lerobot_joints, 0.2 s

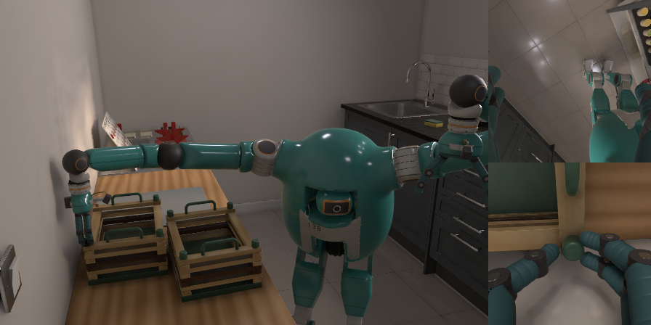R joints 87 86 -53 38 90 -98 -59, 498 -662 954, 2 2 -100, 84 55 3, 19, tips 0 -19 145, 12 18 147, -12 18 147. L joints 139 92 -77 103 -58 115 -41, 399 313 1169, 0 0 -100, 0 -100 0, 126, tips 0 75 145, 12 -74 147, -12 -74 147. Torso joints 412. Base. Camera 1429 161 1552, -90 -31 -31, -32 95 -2
{"right_j1.pos": 87.0, "right_j2.pos": 86.0, "right_j3.pos": -53.3, "right_j4.pos": 38.2, "right_j5.pos": 90.1, "right_j6.pos": -98.0, "right_j7.pos": -58.8, "right_grip.pos": 15, "right_thumb_x.pos": 0.0, "right_thumb_y.pos": -18.7, "right_thumb_z.pos": 145.4, "right_index_x.pos": 11.5, "right_index_y.pos": 17.8, "right_index_z.pos": 147.1, "right_middle_x.pos": -11.5, "right_middle_y.pos": 17.6, "right_middle_z.pos": 147.0, "left_j1.pos": 139.5, "left_j2.pos": 91.8, "left_j3.pos": -76.8, "left_j4.pos": 103.1, "left_j5.pos": -58.0, "left_j6.pos": 114.8, "left_j7.pos": -41.1, "left_grip.pos": 100, "left_thumb_x.pos": 0.0, "left_thumb_y.pos": 75.1, "left_thumb_z.pos": 145.4, "left_index_x.pos": 11.5, "left_index_y.pos": -74.1, "left_index_z.pos": 146.5, "left_middle_x.pos": -11.5, "left_middle_y.pos": -74.1, "left_middle_z.pos": 146.5, "t1.pos": 412.5, "forward.pos": 0.0, "left.pos": 0.0, "turn_left.pos": 0.0}

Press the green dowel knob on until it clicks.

{"right_j1.pos": 87.0, "right_j2.pos": 86.0, "right_j3.pos": -53.3, "right_j4.pos": 38.2, "right_j5.pos": 90.1, "right_j6.pos": -98.0, "right_j7.pos": -58.8, "right_grip.pos": 7, "right_thumb_x.pos": 0.0, "right_thumb_y.pos": -10.7, "right_thumb_z.pos": 142.4, "right_index_x.pos": 11.5, "right_index_y.pos": 9.8, "right_index_z.pos": 144.1, "right_middle_x.pos": -11.5, "right_middle_y.pos": 10.6, "right_middle_z.pos": 144.0, "left_j1.pos": 139.5, "left_j2.pos": 91.8, "left_j3.pos": -76.8, "left_j4.pos": 103.1, "left_j5.pos": -58.0, "left_j6.pos": 114.8, "left_j7.pos": -41.1, "left_grip.pos": 100, "left_thumb_x.pos": 0.0, "left_thumb_y.pos": 75.1, "left_thumb_z.pos": 145.4, "left_index_x.pos": 11.5, "left_index_y.pos": -74.1, "left_index_z.pos": 146.5, "left_middle_x.pos": -11.5, "left_middle_y.pos": -74.1, "left_middle_z.pos": 146.5, "t1.pos": 412.5, "forward.pos": 0.0, "left.pos": 0.0, "turn_left.pos": 0.0}
